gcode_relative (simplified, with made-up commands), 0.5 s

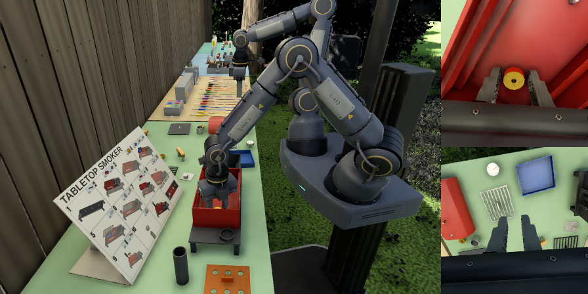R 271 -389 297, 0 0 -100, 35 94 0, 19. L 476 72 74, 0 0 -100, -98 -21 0, 39. Base. Camera 618 729 675, -20 -85 -48, -97 23 -1

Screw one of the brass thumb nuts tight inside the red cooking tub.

T1 G91 G1 X-0.1 Y-0.3 Z-0.1
T2 G91 G1 X-0.1 Y-0.4 Z0.1 A0.0 B0.1 C57.6 S38.8
